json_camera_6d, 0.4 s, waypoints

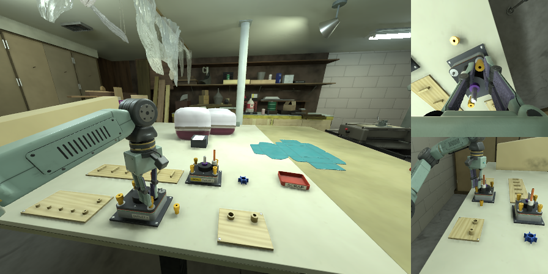R -168 174 411, 0 96 28, -55 23 -80, 18. Base. Camera 374, 0 -96 -28
{"arm": {"position": [-0.168, 0.174, 0.411], "rotation": [0.834, 0.152, -0.531, -0.552, 0.230, -0.801], "gripper": 0.018}, "base": [0.000, 0.000, 0.000]}

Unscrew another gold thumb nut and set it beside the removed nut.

{"arm": {"position": [-0.167, 0.174, 0.412], "rotation": [0.954, -0.085, 0.287, 0.300, 0.270, -0.915], "gripper": 0.012}, "base": [0.000, 0.000, 0.000]}
